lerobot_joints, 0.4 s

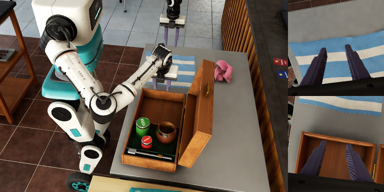R joints 59 44 -62 109 81 -82 -28, 436 -112 108, 2 36 -93, 100 -7 0, 44. L joints 105 50 -124 100 -84 67 132, 465 281 81, 0 0 -100, 100 -7 0, 42. Torso joints 387. Base. Camera 451 -1074 973, -7 72 -69, 99 10 0
{"right_j1.pos": 58.6, "right_j2.pos": 44.1, "right_j3.pos": -62.2, "right_j4.pos": 108.9, "right_j5.pos": 80.6, "right_j6.pos": -82.5, "right_j7.pos": -28.2, "right_grip.pos": 35, "left_j1.pos": 105.0, "left_j2.pos": 49.6, "left_j3.pos": -123.6, "left_j4.pos": 100.1, "left_j5.pos": -84.0, "left_j6.pos": 66.8, "left_j7.pos": 132.5, "left_grip.pos": 33, "t1.pos": 387.0, "forward.pos": 0.0, "left.pos": 0.0, "turn_left.pos": 0.0}

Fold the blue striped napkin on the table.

{"right_j1.pos": 67.5, "right_j2.pos": 19.2, "right_j3.pos": -73.7, "right_j4.pos": 94.8, "right_j5.pos": 71.1, "right_j6.pos": -93.0, "right_j7.pos": -14.9, "right_grip.pos": 32, "left_j1.pos": 104.8, "left_j2.pos": 49.6, "left_j3.pos": -123.6, "left_j4.pos": 100.0, "left_j5.pos": -84.0, "left_j6.pos": 66.7, "left_j7.pos": 132.4, "left_grip.pos": 33, "t1.pos": 388.0, "forward.pos": 0.0, "left.pos": 0.1, "turn_left.pos": 0.0}
